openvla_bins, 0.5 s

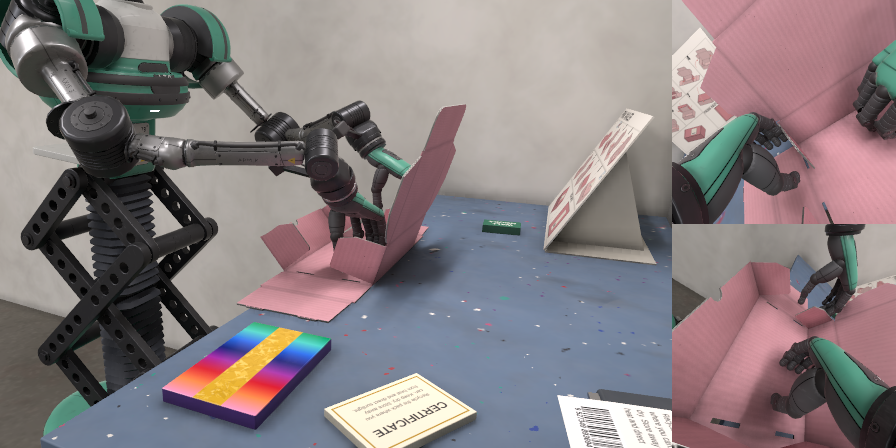R 25 60 926, 1 97 25, 55 -21 81, 45, tips 13 19 124, 21 78 125, 4 79 125, -12 80 122, -27 82 109. L 122 -19 1062, 1 98 17, -92 -6 39, 50, tips 15 -14 124, 20 -80 125, 4 -79 125, -12 -80 122, -28 -82 109. Base. Camera 1089, 1 -97 -25

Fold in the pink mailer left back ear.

128 128 128 128 128 128 153 130 125 128 128 129 128 128 128 128 128 128 128 128 128 128 127 155 101 130 135 101 132 128 128 128 128 129 128 128 128 128 128 128 128 128 128 128 128 128 128
